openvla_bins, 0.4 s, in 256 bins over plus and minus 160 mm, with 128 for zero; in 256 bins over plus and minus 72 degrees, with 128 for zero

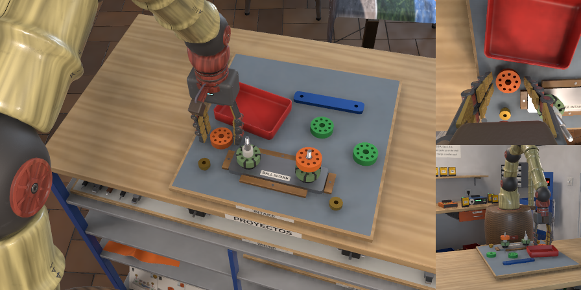R 6 -26 1079, 10 62 78, 94 20 -28, 64. Camera 868, -9 -62 -78

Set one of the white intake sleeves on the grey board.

129 128 128 128 128 128 125
